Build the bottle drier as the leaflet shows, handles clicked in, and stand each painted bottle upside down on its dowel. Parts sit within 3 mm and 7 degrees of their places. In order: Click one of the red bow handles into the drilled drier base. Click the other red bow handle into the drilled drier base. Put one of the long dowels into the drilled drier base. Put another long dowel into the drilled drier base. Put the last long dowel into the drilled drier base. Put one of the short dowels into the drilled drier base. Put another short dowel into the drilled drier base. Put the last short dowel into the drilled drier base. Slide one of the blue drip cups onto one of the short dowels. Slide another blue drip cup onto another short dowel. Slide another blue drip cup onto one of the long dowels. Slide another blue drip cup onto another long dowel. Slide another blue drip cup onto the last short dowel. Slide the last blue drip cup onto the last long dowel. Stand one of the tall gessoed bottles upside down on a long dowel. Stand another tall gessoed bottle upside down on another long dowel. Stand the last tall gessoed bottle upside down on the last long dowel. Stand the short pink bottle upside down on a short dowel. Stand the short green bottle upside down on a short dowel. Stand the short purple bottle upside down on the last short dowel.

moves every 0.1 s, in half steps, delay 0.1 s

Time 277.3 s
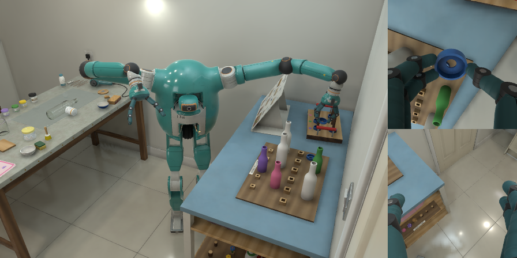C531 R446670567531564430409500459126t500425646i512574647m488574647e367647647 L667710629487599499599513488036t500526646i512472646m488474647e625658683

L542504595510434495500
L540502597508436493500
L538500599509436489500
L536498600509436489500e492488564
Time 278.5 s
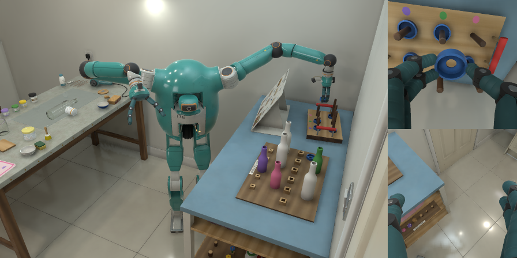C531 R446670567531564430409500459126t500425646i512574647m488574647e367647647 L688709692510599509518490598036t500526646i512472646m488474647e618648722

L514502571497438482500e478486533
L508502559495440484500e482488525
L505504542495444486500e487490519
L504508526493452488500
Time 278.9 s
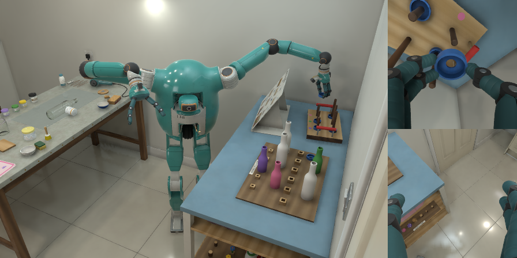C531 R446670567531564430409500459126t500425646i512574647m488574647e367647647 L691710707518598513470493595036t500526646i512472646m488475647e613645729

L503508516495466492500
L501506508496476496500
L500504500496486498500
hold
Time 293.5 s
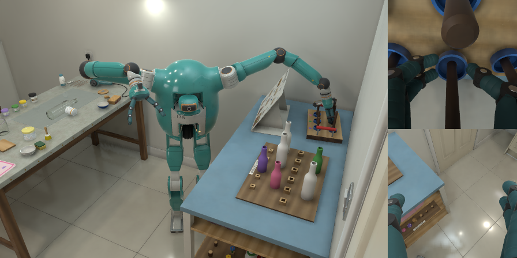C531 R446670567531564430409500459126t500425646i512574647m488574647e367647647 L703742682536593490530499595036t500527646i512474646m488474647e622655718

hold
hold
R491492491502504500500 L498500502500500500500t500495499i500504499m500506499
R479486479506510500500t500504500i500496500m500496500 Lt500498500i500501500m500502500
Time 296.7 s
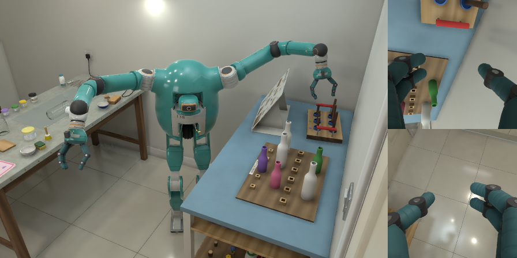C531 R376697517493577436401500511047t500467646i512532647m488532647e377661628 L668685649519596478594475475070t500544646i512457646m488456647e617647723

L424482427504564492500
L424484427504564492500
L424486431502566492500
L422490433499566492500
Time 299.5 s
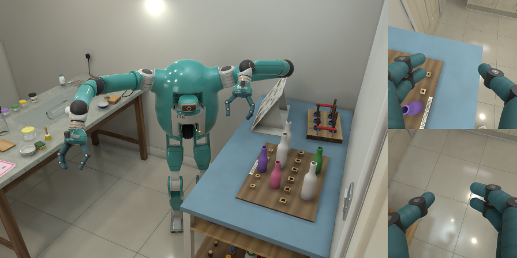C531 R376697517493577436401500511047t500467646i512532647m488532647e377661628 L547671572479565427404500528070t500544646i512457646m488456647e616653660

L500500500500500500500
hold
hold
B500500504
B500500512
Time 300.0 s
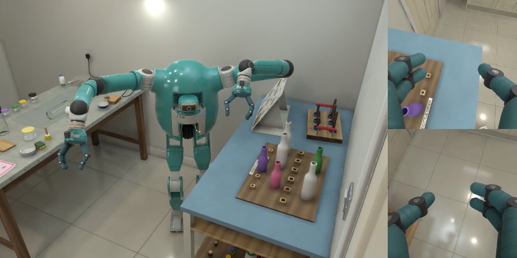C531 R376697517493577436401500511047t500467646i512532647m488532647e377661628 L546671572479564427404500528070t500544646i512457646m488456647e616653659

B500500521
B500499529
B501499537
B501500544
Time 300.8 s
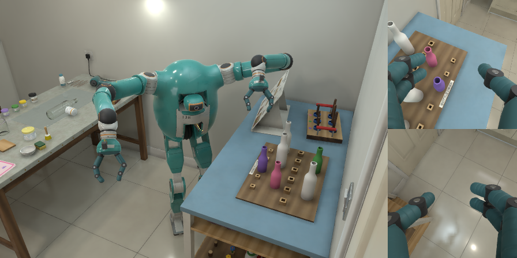C531 R422697496508577436401500487047t500467646i512532647m488532647e395661606 L575671589496564424400500504070t500544646i512457646m488456647e622653686

B501499572
B501499576
B500499578
B500499580
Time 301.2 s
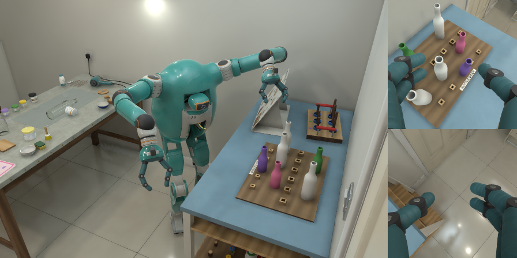C531 R470697486522577440406500465047t500467646i512532647m488532647e418661588 L598671611514564425402500482070t500544646i512457646m488456647e621653716

B501499581
B501499581
B501500580
B500500578
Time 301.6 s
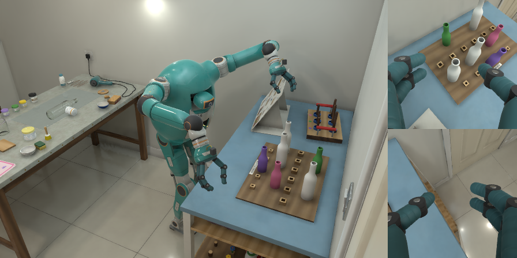C531 R517697487535577446416500446047t500467646i512532647m488532647e448661574 L614671637530564430408500461070t500544646i512457646m488456647e613653748

B500499575
B500499572
B501499568
B501499563
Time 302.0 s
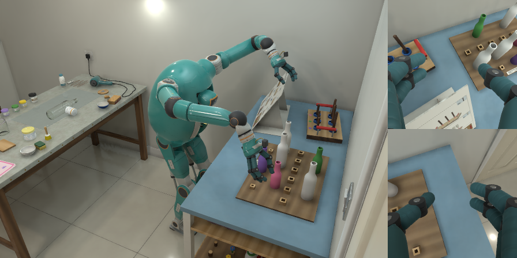C531 R571697502548577457433500426047t500467646i512532647m488532647e478661568 L626670672547564439421500439070t500544646i512457646m488456647e599653776

B500499557
B500500550
B500500543
B500500535
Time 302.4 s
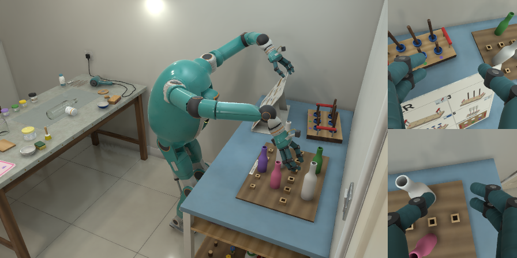C531 R603697518554577466446500416047t500467646i512532647m488532647e502661568 L629671695556564448432500426070t500544646i512457646m488456647e584653794

B500499527
B500499519
B500500511
hold
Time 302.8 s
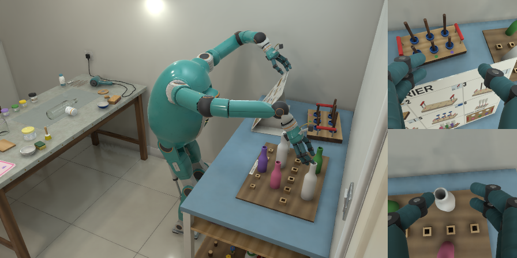C531 R616697527556577470452500412048t500467646i512532647m488532647e513661570 L629671705560564452438500422070t500544646i512457646m488456647e575653802

hold
hold
hold
R506484504
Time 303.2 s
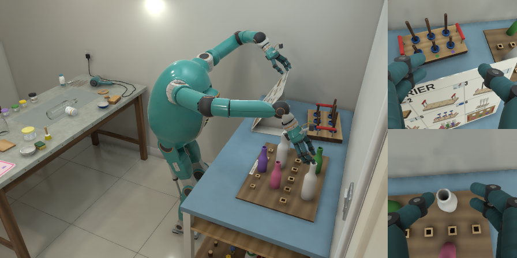C531 R617697528557577470453500412048t500467646i512532647m488532647e514661570 L629671706560565453438500421070t500544646i512457646m488456647e575653803

R513470508500498500500
R519478513
R521496512500496500500
R515514506
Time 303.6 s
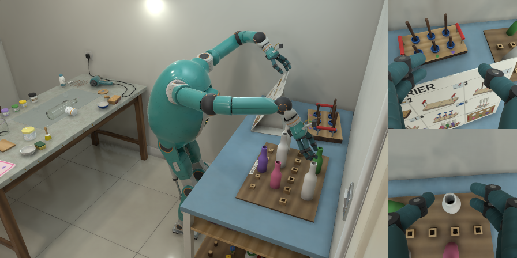C531 R620693530557577471454500411048t500467646i512532647m488532647e517660572 L629671706560564453438500421070t500544646i512457646m488456647e575653803

R507524502
R501518502
R500508500
R499504498
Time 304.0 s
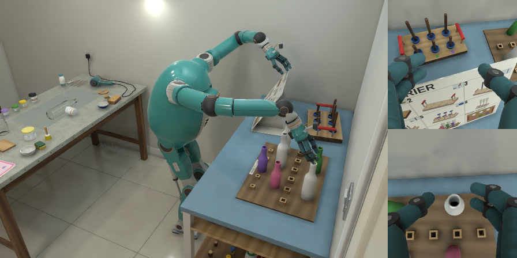C531 R621697530557577471455500411048t500467646i512532647m488532647e518661572 L629671706560565453438500421070t500544646i512457646m488456647e575653803

hold
hold
hold
R498520501498500501500
R498540501
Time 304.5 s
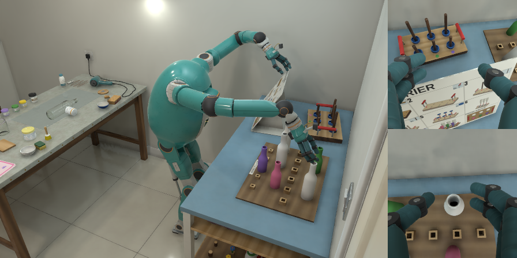C531 R621697530557577471455500411048t500467646i512532647m488532647e518661572 L629671706560564453438500421070t500544646i512457646m488456647e575653803

R500550500
R500548500
R501540502
R500530500
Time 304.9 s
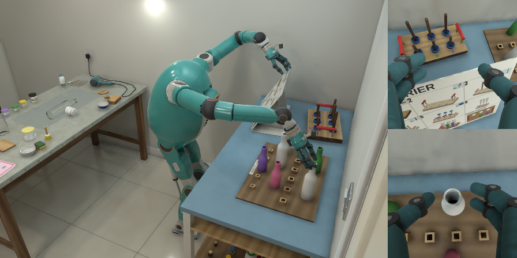C531 R621707530557577471455500411048t500467646i512532647m488532647e517665571 L629671706560565453438500421070t500544646i512457646m488456647e575653803

R500516500
hold
hold
Rt500505500i500496500m500496500
Ri500495500m500495500
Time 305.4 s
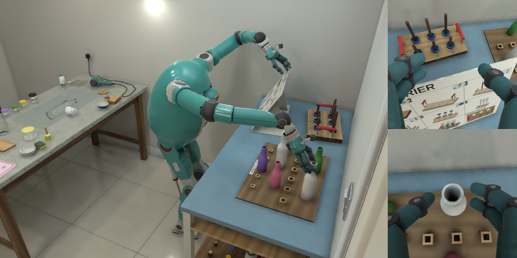C531 R621711530557577471455500411048t500467646i512532647m488532647e517667570 L629671706560564453438500421070t500544646i512457646m488456647e575653803

Rt500505500i500495500m500495500
Rt500505500i500495500m500495500
Rt500505500i500495500m500495500
Rt500505500i500495500m500495500
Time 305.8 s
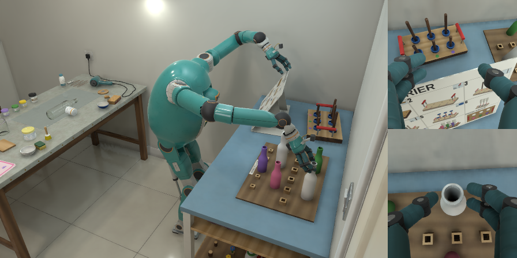C531 R621711530557577471455500411037t500473646i512526647m488526647e517667570 L629671706560564453438500421070t500544646i512457646m488456647e575653803

Rt500505500i500495500m500495500
Rt500505500i500495500m500495500
Rt500505500i500495500m500495500
Rt500505500i500495500m500495500
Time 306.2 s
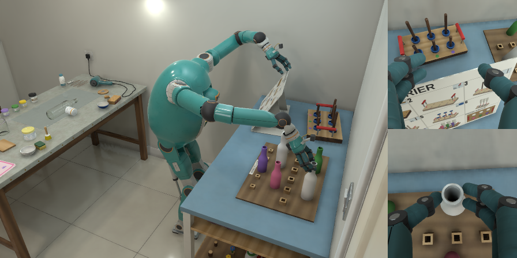C531 R621711530557577471455500411025t500479646i512521647m488521647e517667570 L629671706560565453438500421070t500544646i512457646m488456647e575653803

Rt500501500i500495500m500498500
Rt500509497i500494498m500494498
Rt500518492i500488495m500487495
Rt500525488i500483492m500482492
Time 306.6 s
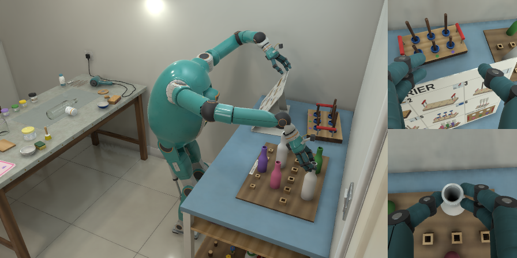C531 R621711530557577471455500411020t500481646i512518647m488518647e517667570 L629671706560564453438500421070t500544646i512457646m488456647e575653803

Rt500523489
Rt500523489i500482492m500482493
hold
Ri500482493
hold
R501496502 L500498500498498501500
R501478502 L497488497489492506500
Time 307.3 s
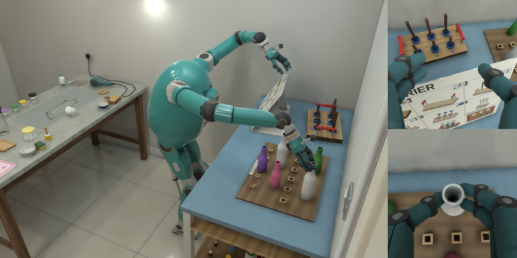C531 R621711530557577471455499411017t500483645i512517646m488517646e517667570 L629671706560564453438500421070t500544646i512457646m488456647e575653803

R500458500 L493478492477486514500
R499456498503500497500 L484468482465480520500
R499462503507500496500 L475464470456474527500
R499462509515504493500 L465462459451472531500
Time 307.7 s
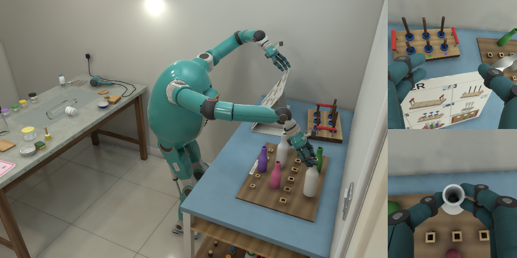C531 R621704530558576471455501411017t500483645i512517646m488517646e517664571 L627666704559562448447481417070t500544646i512457646m488456647e574653803

R497454518520506489500 L458462451450472533500
R494446534527506487500 L455462447451472535500
R492438547531506486500 L455462446451472535500
R492436559534508487500 L454464444449474538500e515488470
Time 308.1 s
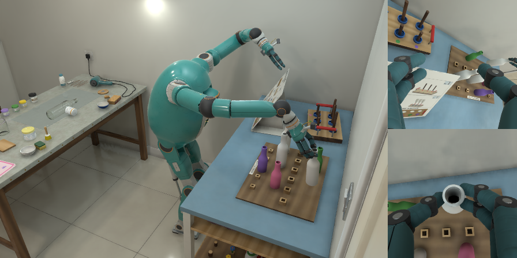C531 R621695535563576480452517414017t500483645i512517646m488517646e514661570 L619658694557555439475440424070t500544646i512457646m488456647e577652799

R491438568534508487500 L453468440450476540500e517486467
R489438575534506487500 L455468439452476539500
R487446580534506489500e466480492 L460474437452478541500
R486442585536506488500 L469478439458482537500
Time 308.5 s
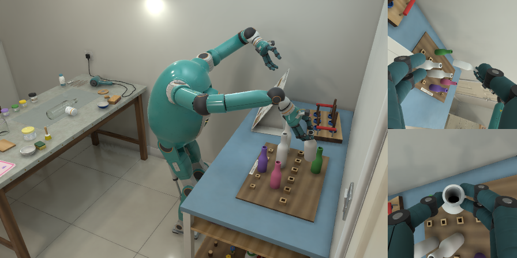C531 R619681550569572495451542424017t500483645i512517646m488517646e508658568 L609650680555546430509414450070t500544646i512457646m488456647e582649791

R483452588536506488500 L478490446465486533500
R483458590536506488500 L489500453473490526500
R482462592537504490500 L496502463478492518500
R480468593537504492500 L500502481489496510500
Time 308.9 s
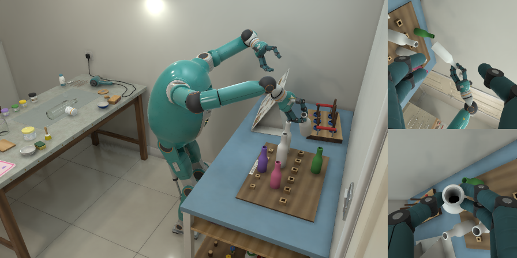C531 R615670569576565510452565441017t500483645i512517646m488517646e500654566 L604647668552539424535409478070t500544646i512457646m488456647e587650781

R476474594535504492500
R475476595535504492500
R476480592537504492500
R475484588537502492500e472494497
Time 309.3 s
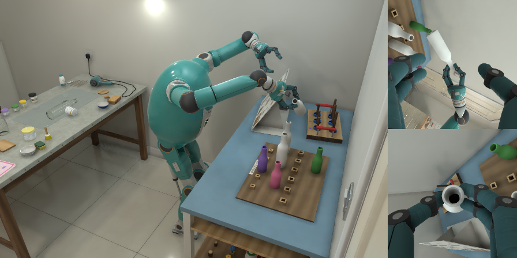C531 R610664590580556523455581462017t500483645i512517646m488517646e494653565 L604647665552537423539410483070t500544646i512457646m488456647e588651779

R473486585538500494500
R472484581538500494500
R471486573537502496500
R472480562536500494500 L499500498
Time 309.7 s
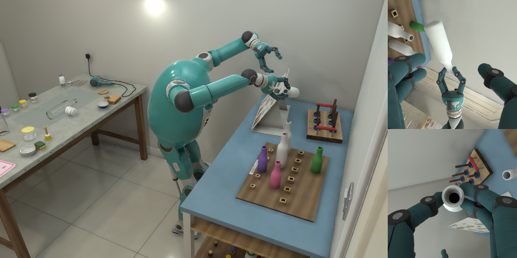C531 R605660610583543536459590487017t500483645i512517646m488517646e488652565 L604647666552537423539410483070t500544646i512457646m488456647e588651779

R472478549534500495500
R475480532528500497500
R478476518522498497500
R483476506516498497500
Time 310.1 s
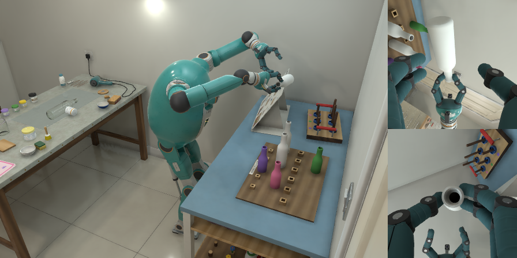C531 R599656621584531544461592510017t500483645i512517646m488517646e483652564 L604647665552537423539410483070t500544646i512457646m488456647e588651779

R485478501
R491486499
R498494501502498499500
hold
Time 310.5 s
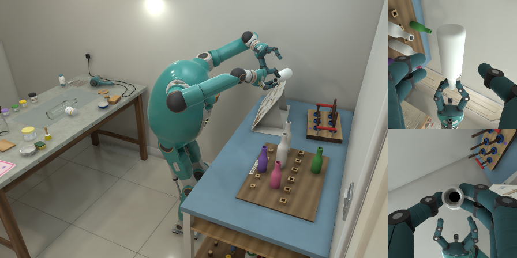C531 R595651622584527547462591515017t500483645i512516646m488517646e480652564 L604647665552537423539410483070t500544646i512457646m488456647e588651779

R500500500502500499500
hold
hold
B500500499
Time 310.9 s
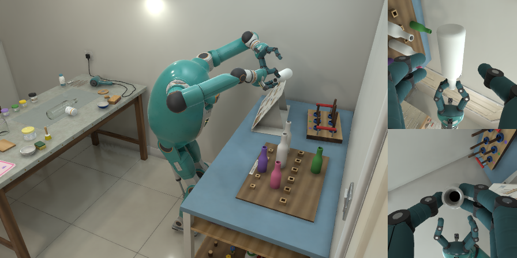C531 R595651622584527547462591516017t500483645i512516646m488517646e480652564 L604647665552537423539410483070t500544646i512457646m488456647e588651779

B500502490
B500506474
B500510458
B500513445
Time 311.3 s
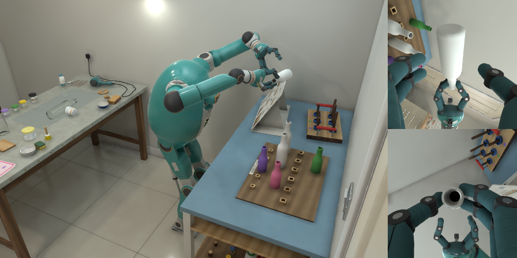C531 R593651618586527544462591517017t500483645i512516646m488517646e476652566 L603647662549537421538410481070t500544646i512457646m488456647e591651776

B500514438
B500514437
B499513443
L500500500 B499511453
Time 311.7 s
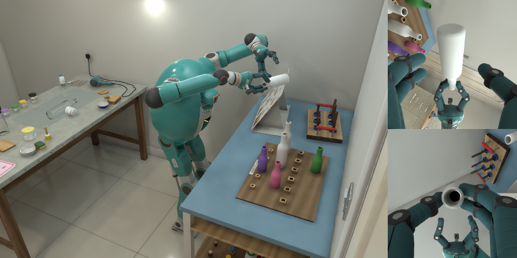C531 R578651607592527528466591524017t500483645i512516646m488517646e454652575 L596647648534537414535410475070t500544646i512457646m488456647e605651762

B500507468
B500503486
hold
hold
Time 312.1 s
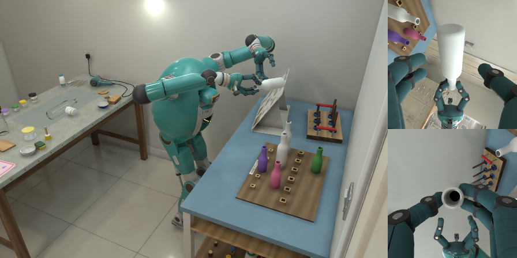C531 R569651601595527518469591527016t500483645i512516646m488517646e442652583 L591647640525537411532410472070t500544646i512457646m488456647e611651753

hold
hold
hold
hold
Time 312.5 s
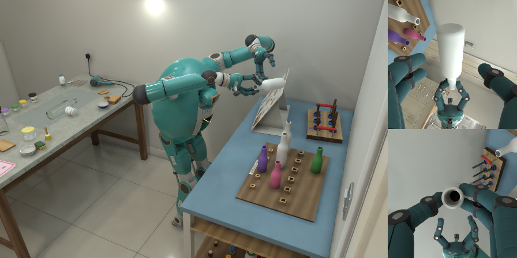C531 R569651601594527519469591527016t500483645i512516646m488517646e442652582 L591647640526537411532410472070t500544646i512457646m488456647e611651753

L507506492498504504500
L518512487495510506500
L525516487493512508500
L524514489493514510500
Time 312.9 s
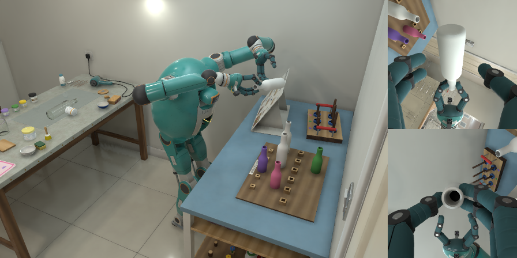C531 R569651601594527519469591527016t500483645i512516646m488517646e442652582 L593648639521536409533410472070t500544646i512457646m488456647e612653754

L524514489492514509500
L523514491492514509500
L519516486493512508500
L515514476495508504500
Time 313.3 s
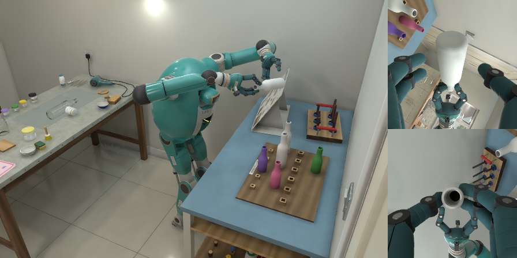C531 R569651601594527519469591527016t500483645i512516646m488517646e442652582 L598652636509532406536411473070t500544646i512457646m488456647e614660757

L507516465497504502500
L502514459
L501512462
L500508473
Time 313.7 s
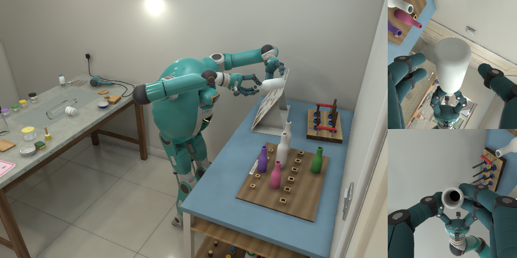C531 R570651601594527519469591527016t500483645i512516646m488517646e442652582 L600654630505530405537411474070t500544646i512457646m488456647e615664752

L500504487
hold
hold
Lt500496500i500504500m500504500
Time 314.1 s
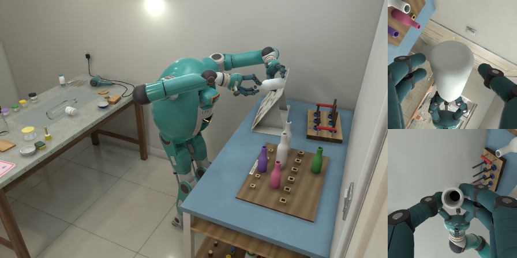C531 R569651601594527519469591527016t500483645i512516646m488517646e442652582 L600656625505530405537411474070t500544646i512457646m488456647e615665748

Li500505500m500505500
Lt500496500i500505500
Lt500495500i500505500m500505500
Lt500495500i500505500m500505500
Lt500495500i500505500m500505500
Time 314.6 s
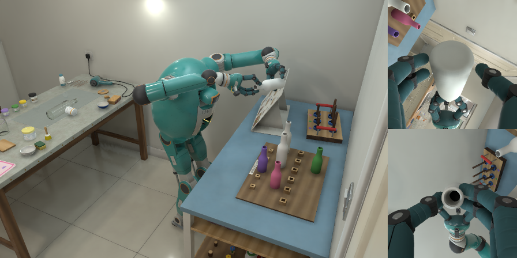C531 R569651601594527519469591527016t500483645i512516646m488517646e442652582 L600656625505530405537411474062t500540646i512461647m488461647e615665749

Lt500495500i500505500m500505500
Lt500494500i500505500m500505500
Lt500494500i500505500m500505500
Lt500497500i500501500m500505500
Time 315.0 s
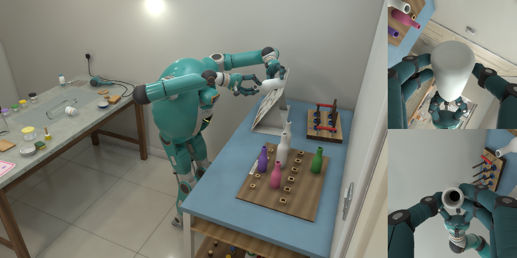C531 R569651601594527519469591527016t500483645i512516646m488517646e442652582 L600656625505530405537411474049t500533646i512467647m488467647e615665749

Lt500494498i500503499m500504499
Lt500485496i500511498m500510498
Lt500477492i500518495m500517495
Lt500475492i500520495m500519495
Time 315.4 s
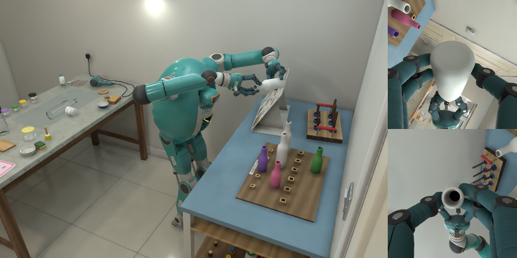C531 R570651601594527519469591527016t500483645i512516646m488517646e442652582 L600656625505530405537411474046t500531646i512468646m488468647e615665749

Lt500475492i500520495m500520495
hold
Lt500476492
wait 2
R500500500500500500500t500511496i500491497m500491497
Rt500499500i500499500m500499500
Rt500499500i500501500m500501500
Rt500498500i500503500m500503500
Rt500497500i500504500m500504500
Rt500492500i500508500m500508500
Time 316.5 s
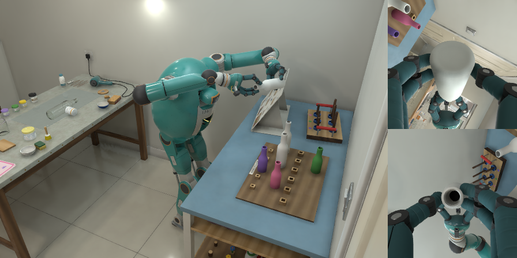C531 R570651601594527519469591527021t500481645i512518646m488519647e442652582 L600656625505530405537411474044t500530645i512469646m488469647e615665749

Rt500488500i500514500m500512500
Ri500510500m500509500
hold
Ri500501500 L500500500500500500500
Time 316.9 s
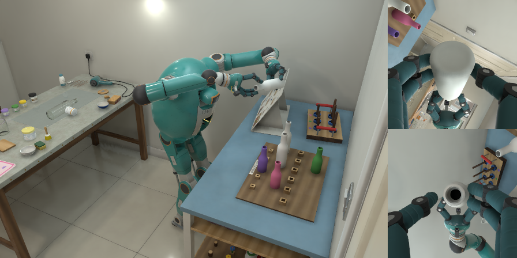C531 R570651601594527519469591527043t500470646i512530647m488529647e442652582 L600656625505530405537411474044t500530645i512469646m488469647e615665749

R489496498
R468492494
R454488492
R451486491
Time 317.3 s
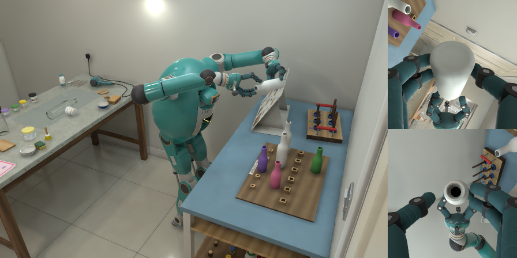C531 R567651601595527519469591527046t500468645i512531646m488531647e439652584 L600656625505530405537411474044t500530645i512469646m488469647e615665748

R460488493494498502500t500499500i500501500m500501500 L507498502503498498500
R472492493482498503500 L519496506510496493500
R481500491468496504500 L533496508516496488500
R484506489455494503500 L544496509524494485500
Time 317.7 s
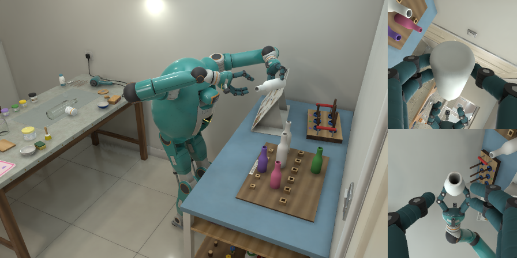C531 R558648599594529517468592521047t500467645i512532646m488531647e431651587 L602656626507533406535411471044t500530645i512469646m488469647e614663748

R490514487448492506500 L556496508527494483500
R498522487442490508500 L562496506529494481500e489460481
R504528489440488510500 L568498507531492482500
R510530493440486512500 L569496509531492482500
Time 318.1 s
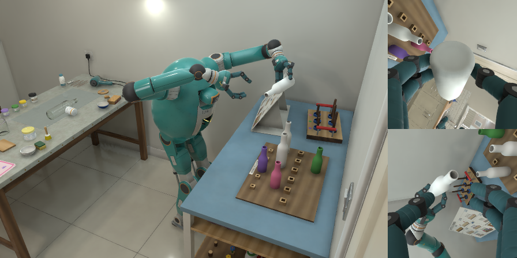C531 R556652596592539510463591483048t500467645i512532646m488531647e431651587 L614656628516550415526414455044t500530645i512469646m488469647e613656746

R512532496441486514500 L570500510531494482500
R514528499441484514500 L573498511530494480500
R514528502442484516500 L574500512530494480500
R514528505444484519500 L576502516530494480500
